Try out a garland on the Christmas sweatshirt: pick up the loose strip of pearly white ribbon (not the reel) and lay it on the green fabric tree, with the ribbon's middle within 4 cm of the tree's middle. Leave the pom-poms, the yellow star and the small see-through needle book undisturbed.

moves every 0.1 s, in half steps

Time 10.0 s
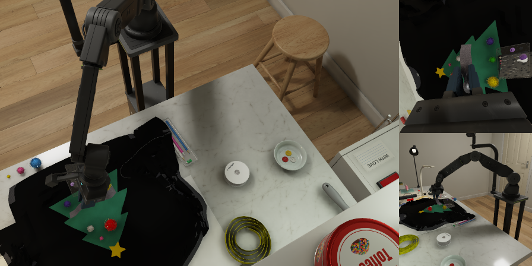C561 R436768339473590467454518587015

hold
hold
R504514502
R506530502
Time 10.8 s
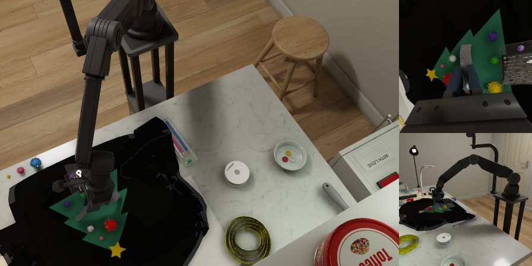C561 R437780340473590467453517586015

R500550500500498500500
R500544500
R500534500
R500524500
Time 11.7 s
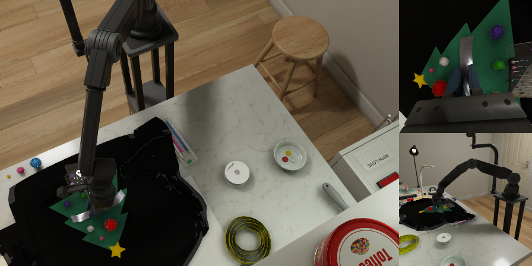C561 R437790340473591467452517586015

hold
hold
hold
hold
R500498500
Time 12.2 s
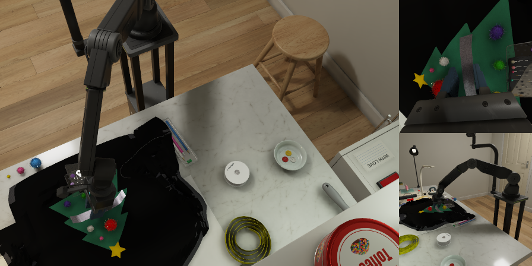C561 R437790340473591467452517586031

R500486500
R502468502
R502448504
R504436506500500500540
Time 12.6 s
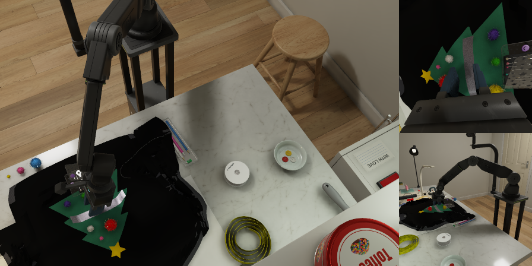C561 R437782340473590467452517586031

R508424512500500500540
R514416518500500500540
R517418522500500500540
R517430522500500500540
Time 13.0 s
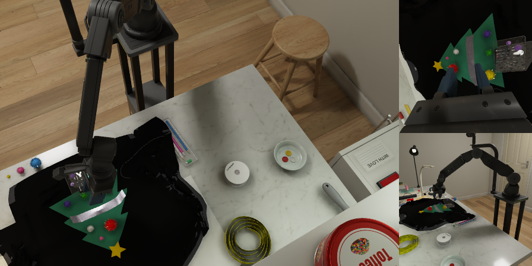C561 R440765344473590467452518586043

R515446522500500500540
R512460518500500500540
R508478510500500500538
hold
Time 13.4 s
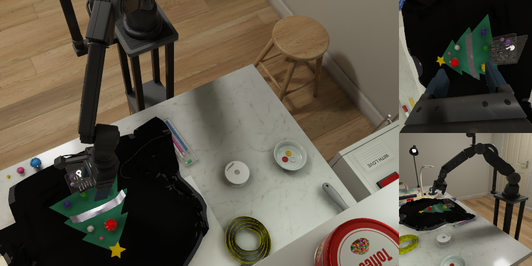C561 R442757347473590466452518586079

R500500500
hold
hold
hold
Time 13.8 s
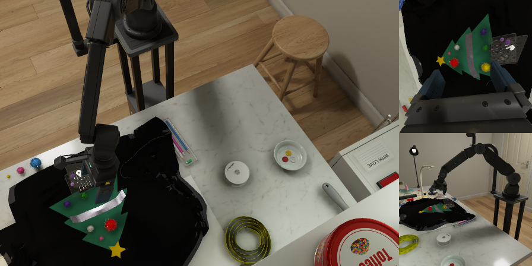C561 R442757347473590466452518586094

hold
hold
hold
hold
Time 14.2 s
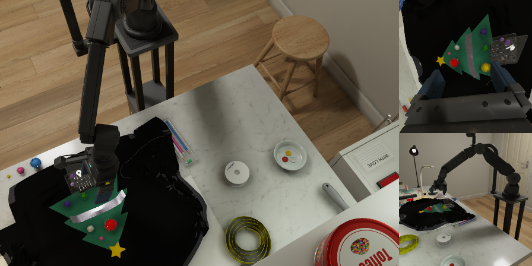C561 R442757347473590466452518586094

hold
hold
hold
hold
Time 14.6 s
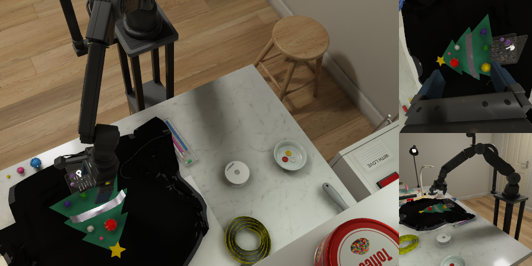C561 R442757347473590466452518586094

done
